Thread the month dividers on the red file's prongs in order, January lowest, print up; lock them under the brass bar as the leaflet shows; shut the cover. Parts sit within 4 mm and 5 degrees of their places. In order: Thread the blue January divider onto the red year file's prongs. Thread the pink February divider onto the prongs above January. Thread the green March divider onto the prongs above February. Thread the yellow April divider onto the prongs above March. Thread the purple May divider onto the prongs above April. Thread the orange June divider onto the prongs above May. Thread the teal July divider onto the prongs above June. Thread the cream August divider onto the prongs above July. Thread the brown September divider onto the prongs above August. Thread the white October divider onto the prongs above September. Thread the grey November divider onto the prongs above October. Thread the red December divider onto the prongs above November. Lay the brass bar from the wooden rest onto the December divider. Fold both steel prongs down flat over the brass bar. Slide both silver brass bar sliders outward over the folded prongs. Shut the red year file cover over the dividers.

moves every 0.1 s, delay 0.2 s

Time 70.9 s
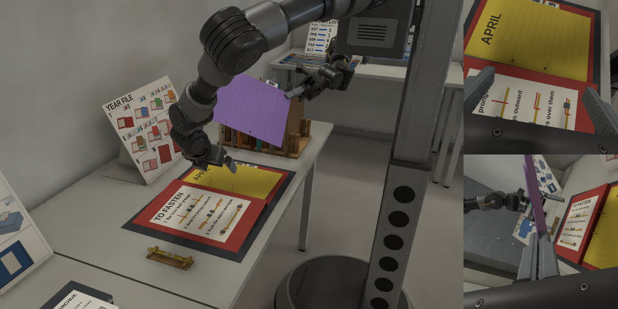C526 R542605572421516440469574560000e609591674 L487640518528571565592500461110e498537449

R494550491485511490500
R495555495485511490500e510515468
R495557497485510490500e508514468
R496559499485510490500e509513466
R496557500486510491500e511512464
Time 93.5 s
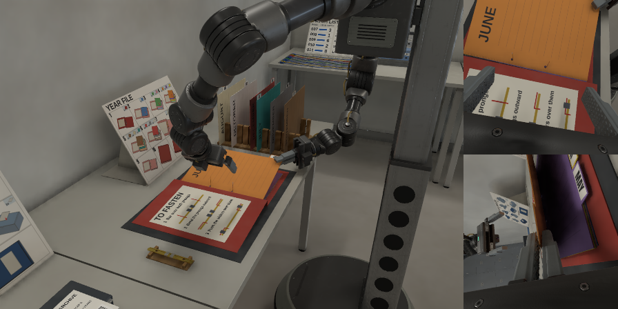C526 R536660566410520461511597524013e622607635 L487640518528571565592500461110e498537449

hold
R500502499504500499500e495500502
R500506498510500496500
R500509500515500493500
R501510503518500492500
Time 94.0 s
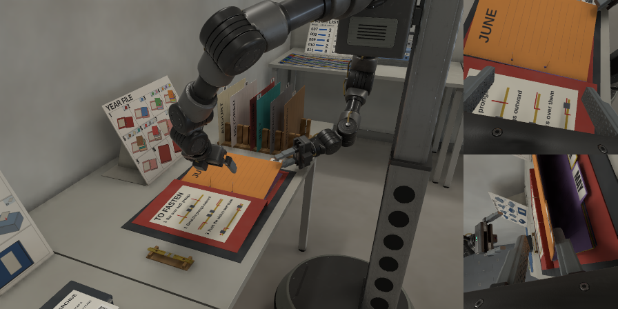C526 R537661566410522461511596527032e622607635 L487641518528571565592500461110e498537449

R503510508518500492500
R506508513517500492500
R507508516517500492500
R507508516516500493500e498498508
R506508513515500493500
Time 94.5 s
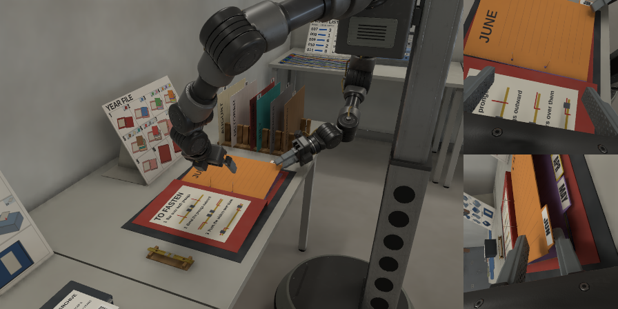C526 R538665569415543471523581553032e621606638 L487641518528571565592500461110e498537449

R504505508515500493500
R502502505515500493500
R502501504516500493500
R502501505513500494500
hold
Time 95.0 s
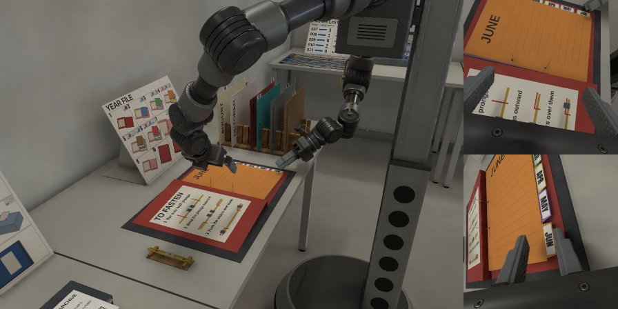C526 R540668574421559484531561573032e620606639 L487641518528571565592500461110e498537449

R500500501502500499500
hold
hold
R505478498501495504482e501497514
R511455497502488508500e504494528
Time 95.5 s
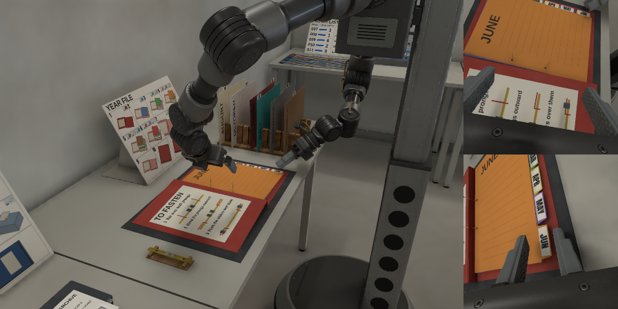C526 R540668575423563490533553578032e619606637 L487640518528571565592500461110e498537449

R515442497502484510500e505492537
R515442498502484509500e504491536
R513441500502484509500e502489537
R512442502503483509500e500486538
R510443506503482510500e498482543
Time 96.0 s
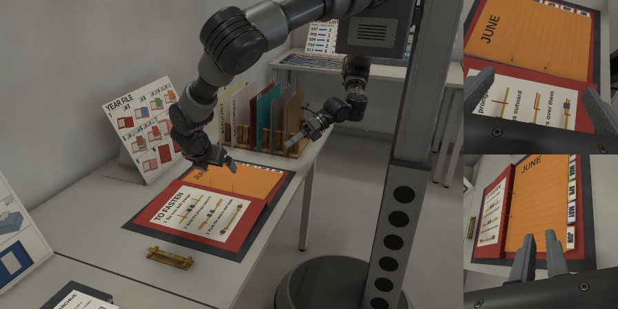C526 R546646574420554475510554584014e621604649 L487640518528571565592500461110e498538449

R509445510503482509500e494478546
R506449518504482509500e488471553
R503454524505481508500
R500462532507481507500
R497469537508481506500
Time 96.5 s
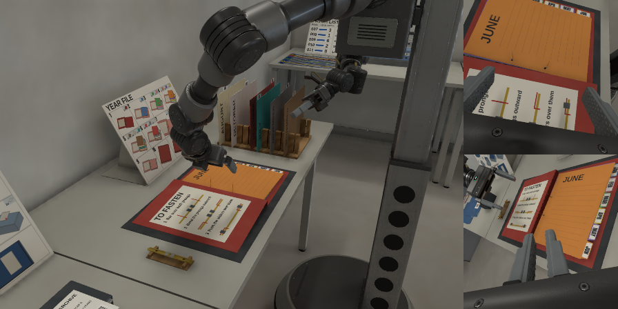C526 R550619579423544454476547585014e618594670 L487640518528571565592500461110e498537449

R495477545509482505500
R495483550509482504500
R496490554510483503500
R497495558511483502500e506425539
R498500558511484501500
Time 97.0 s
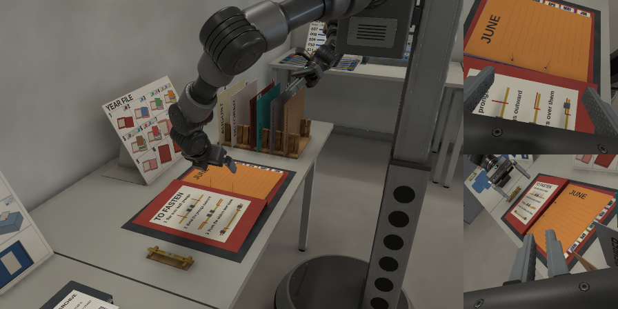C526 R548606599435545439447532579014e610565700 L487641518528571565592500461110e498537449

R499501559510485500500
R500504559510486499500
R501505560510487499500
R502505560510487499500
R503505561509487499500e510474505
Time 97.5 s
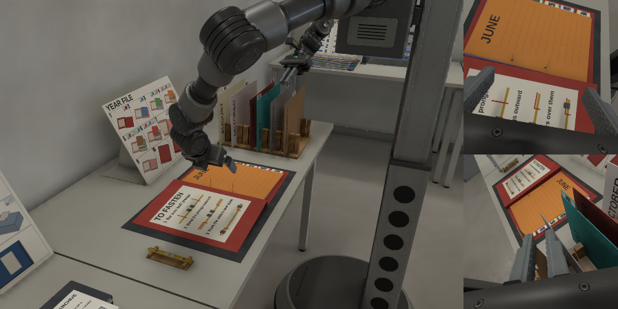C526 R547606627450555433428517567014e616535713 L487641518528571565592500461110e498537449

R503505560509488499500
R504505560509488499500
R505504560509488498500
R506504560508488498500
R507504559508489498500
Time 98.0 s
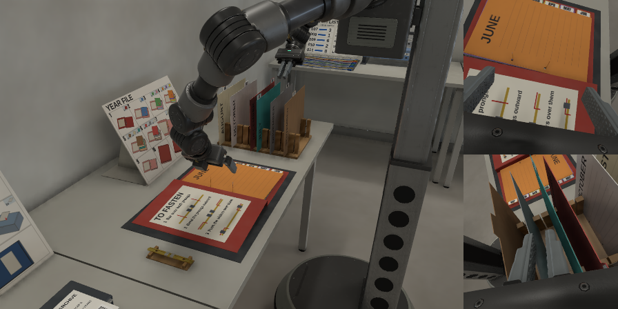C526 R548609656465566433415508553014e622524716 L487641518528571565592500461110e498537449

R507503557508490498500e488487501
R505502537506493499500
R502500517
hold
hold
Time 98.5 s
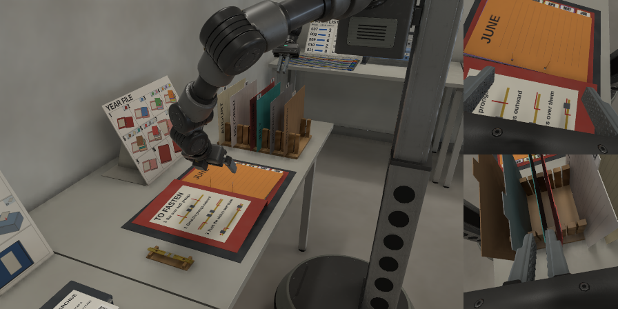C526 R550610680476574437408504539014e619518716 L487641518528571565592500461110e498538448

hold
R497519494500500499500
R494536488
R494542485
R495533487
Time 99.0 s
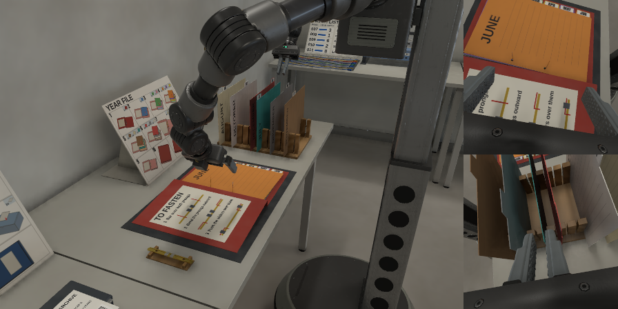C526 R550614679477574437408505539014e617519716 L487640518528571565592500461110e498537449

R498519492
hold
hold
hold
R500500500500500499500
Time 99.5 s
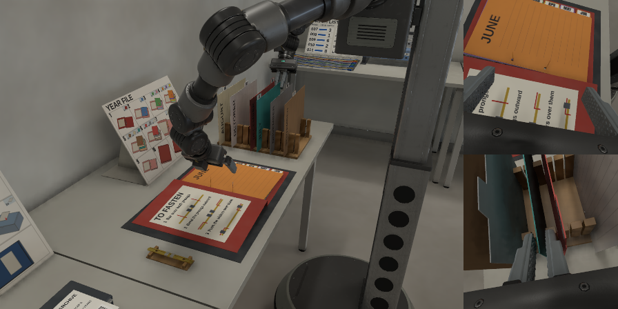C526 R548625675477574437408505539014e610527714 L487640518528571565592500461110e498537448

hold
hold
R500499500500500500486
hold
hold
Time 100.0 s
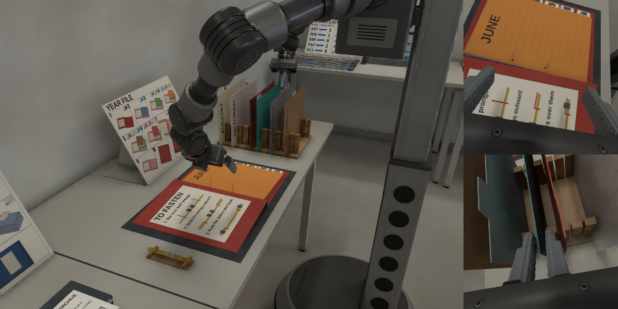C526 R548626675478574437408506539014e610527714 L487641518528571565592500461110e498537448

hold
R498490495499500501500
R494473486498500502500
R488461473496500503500e505485503
R482462461492500504500
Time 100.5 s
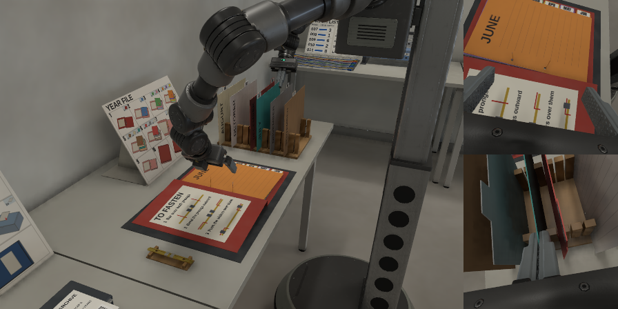C526 R548623674477574437408505539000e611527714 L487641518528571565592500461110e498538448

R477468453489501504500
R474472451488502504500
R473474452488503503500
R474477451487505503500
R473479451486508501500e483514495
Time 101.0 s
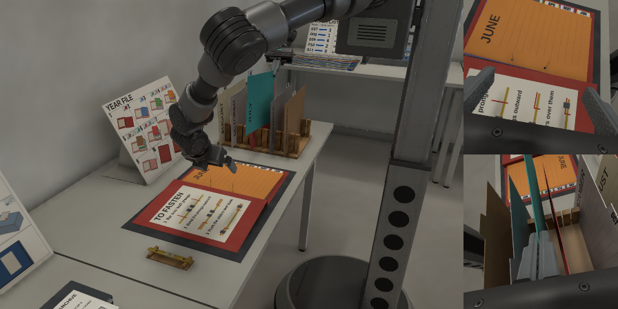C526 R538606653471563428409505541000e610524715 L487641518528571565592500461110e499538448

R472483450486511500500e480518493
R472487453486513498500e480520492
R474492454486514496500
R478495457487515494500
R484498458487515494500
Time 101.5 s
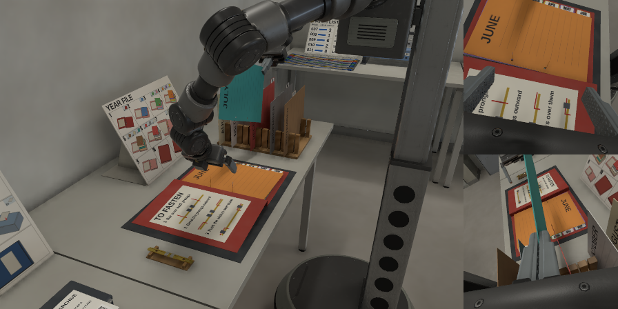C526 R525598629459546421417516553000e602531712 L487641518528571565592500461110e498537449

R490500458487515493500
R495502458487515492500
R498502458488515492500e488531483
R501504457488514492500e488533481
R503504457487514492500
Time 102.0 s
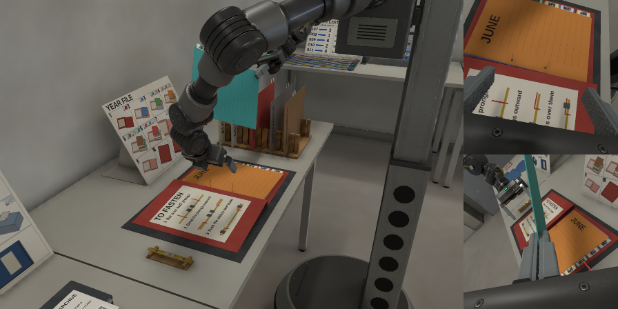C526 R519597608445535425435539566000e595545706 L487640518528571565592500461110e498537449

R505506458487514492500
R506506459487514492500
R507508459488513492500
R507509460487513492500
R507511461487514492500e506548456
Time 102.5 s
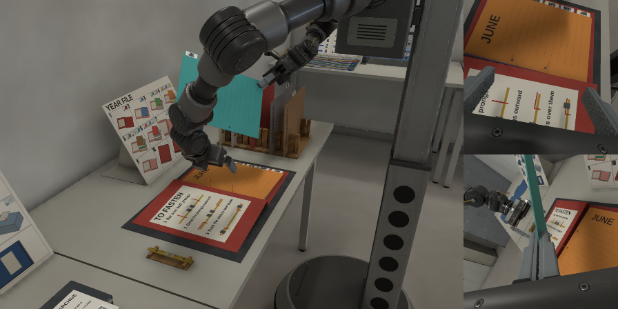C526 R521600588432529433459561568000e591564694 L487640518528571565592500461110e498537449

R508514462487514493500
R509518465487514493500
R510525470486513494500
R512532477486513494500
R514541484485512495500e530528461
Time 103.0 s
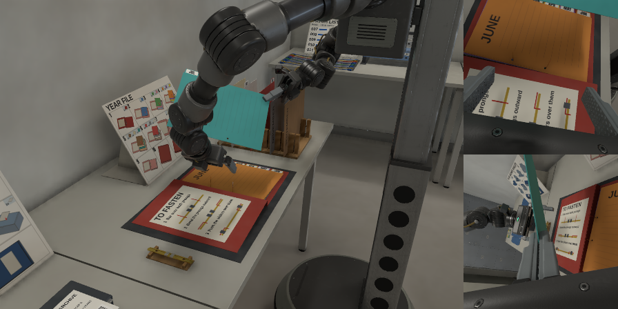C526 R525607569421526444485579559000e596588672 L487641518528571565592500461110e498537449

R515548491485512495500e530521468
R515553498486511496500e528516473
R515555501487509496500
R515555503487508496500
R515556504487508496500
